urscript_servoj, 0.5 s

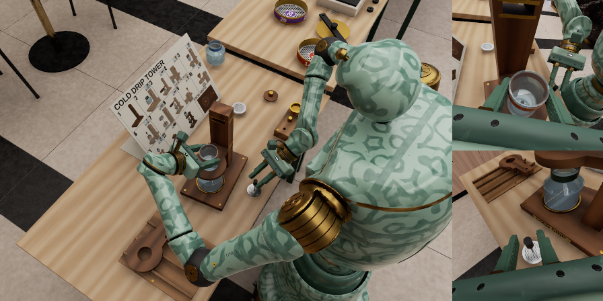R joints 82 20 -130 120 -4 -47 -77, 323 60 75, 27 76 -59, 94 -34 0, 32. L joints 37 35 -24 96 -113 107 -102, 455 140 194, -16 -84 -51, -98 19 0, 57. Torso joints 294. Base. Camera 16 566 1144, 36 -41 -84, -75 -66 0
servoj([1.4368, 0.3504, -2.2742, 2.1030, -0.0722, -0.8126, -1.3420]) # right
rq_move(182) # right
servoj([0.6495, 0.6165, -0.4186, 1.6747, -1.9806, 1.8604, -1.7861]) # left
rq_move(123) # left
set_torso([0.294])
set_base([0.000, 0.000, 0.0000])

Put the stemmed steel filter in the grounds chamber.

servoj([1.4396, 0.3504, -2.2741, 2.1048, -0.0698, -0.8126, -1.3422]) # right
rq_move(255) # right
servoj([0.6500, 0.6164, -0.4200, 1.6747, -1.9835, 1.8589, -1.7856]) # left
rq_move(155) # left
set_base([0.000, 0.000, -0.0002])
